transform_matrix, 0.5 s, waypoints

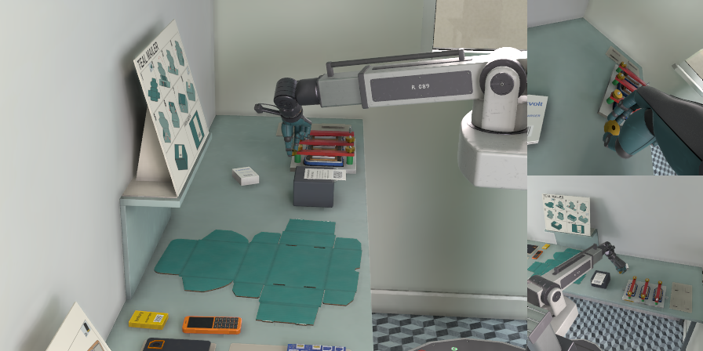R 613 -187 94, -1 0 -100, -9 -100 0, 20, tips 16 29 122, 24 63 122, 7 66 123, -8 28 66, -17 30 58. Base. Camera 249 2149 941, 17 -91 -37, -98 -19 0
matrix: 0.996 -0.087 -0.010 0.613 -0.087 -0.996 0.004 -0.187 -0.010 -0.003 -1.000 0.094; gripper: 0.020; thumb: 0.016 0.029 0.122; index: 0.024 0.063 0.122; middle: 0.007 0.066 0.123; ring: -0.008 0.028 0.066; little: -0.017 0.030 0.058
base: 0.000 0.000 0.000

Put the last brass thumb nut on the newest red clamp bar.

matrix: 0.934 0.358 -0.004 0.566 0.358 -0.934 0.000 -0.297 -0.004 -0.001 -1.000 0.122; gripper: 0.005; thumb: 0.017 0.047 0.116; index: 0.023 0.056 0.121; middle: 0.006 0.056 0.119; ring: -0.008 0.029 0.062; little: -0.017 0.031 0.058
